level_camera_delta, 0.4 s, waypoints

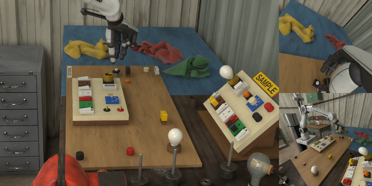R -57 659 1812, 0 100 0, 35 0 94, 38, tips 21 37 177, 33 96 178, 9 96 178, -14 57 94, -31 56 84. Base. Camera 755, 2 41 91, 100 -6 0

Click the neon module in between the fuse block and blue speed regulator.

R502554498500500500501t500500500i500500500r500500500l501500500 B500500500
